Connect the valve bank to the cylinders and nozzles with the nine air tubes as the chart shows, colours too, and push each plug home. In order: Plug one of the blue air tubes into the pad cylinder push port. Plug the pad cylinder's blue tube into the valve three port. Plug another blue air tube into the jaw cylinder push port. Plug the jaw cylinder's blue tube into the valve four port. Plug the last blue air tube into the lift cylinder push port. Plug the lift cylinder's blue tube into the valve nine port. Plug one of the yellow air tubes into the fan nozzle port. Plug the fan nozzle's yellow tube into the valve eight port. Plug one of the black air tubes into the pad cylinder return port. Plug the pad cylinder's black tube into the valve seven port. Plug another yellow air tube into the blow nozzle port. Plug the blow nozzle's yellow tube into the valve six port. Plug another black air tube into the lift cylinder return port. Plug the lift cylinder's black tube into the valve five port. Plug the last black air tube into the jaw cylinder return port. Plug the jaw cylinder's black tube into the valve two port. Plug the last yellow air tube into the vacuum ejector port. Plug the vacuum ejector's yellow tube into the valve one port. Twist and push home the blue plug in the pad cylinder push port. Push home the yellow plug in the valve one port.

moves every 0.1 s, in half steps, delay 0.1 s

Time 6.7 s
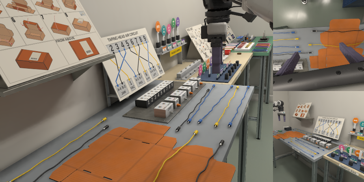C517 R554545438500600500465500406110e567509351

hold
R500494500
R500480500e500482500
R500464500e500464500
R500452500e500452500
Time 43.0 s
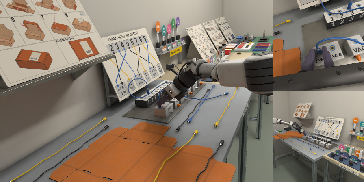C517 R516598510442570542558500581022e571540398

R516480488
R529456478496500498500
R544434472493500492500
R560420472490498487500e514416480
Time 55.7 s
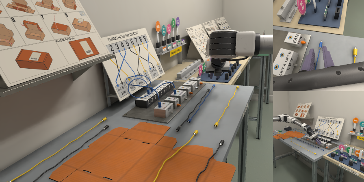C517 R596596587508570571599500489022e566531460

hold
R501512509500506500500
R502526520500510500500
R505544532498516501500
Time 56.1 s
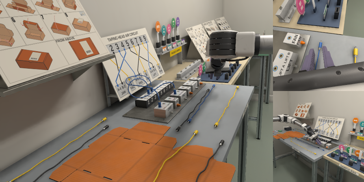C517 R596598588511570570599500485022e567533462

R507556540498522501500
R507556535500520500500
R506546526502512499500
R503530517
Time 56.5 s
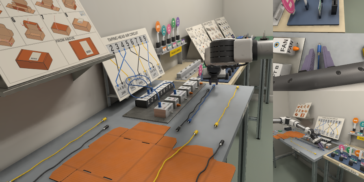C517 R598609595519571568596500473022e570541469

R502516511501502502500
R500506504
hold
hold
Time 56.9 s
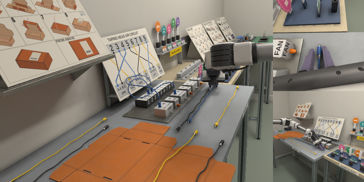C517 R598611597519571568596501472022e570543471

R500502500500500500478
hold
R500500500
hold
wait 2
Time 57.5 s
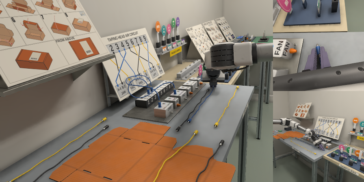C517 R598611597520571568596501472011e570543471

hold
hold
R500492500
R499480498497500499500
R496466498492506502500
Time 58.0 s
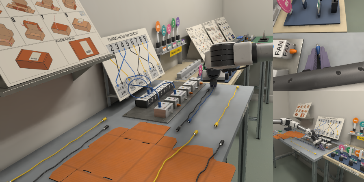C517 R598609596520572567596500472010e570542471

R491458496487514505500
R484460493474526511500
R477462488463536517500
R473466486457546525500
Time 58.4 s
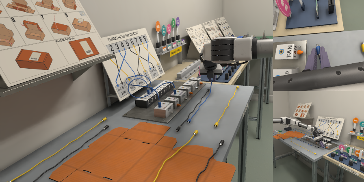C517 R594601595524583551590501457010e572537476

R469474483453552530500
R468478481454556536500
R467478482455556542500
R467478482460554547500
